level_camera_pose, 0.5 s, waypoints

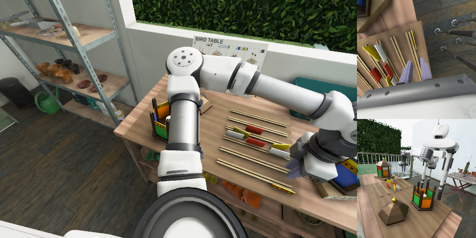R 338 423 164, 0 100 -1, -43 -1 -90, 20. Base. Camera 577, 0 75 66, 100 0 0
R584606291500600499457499410020 B500500500

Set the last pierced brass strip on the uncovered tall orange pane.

R593625286500600499459500409020
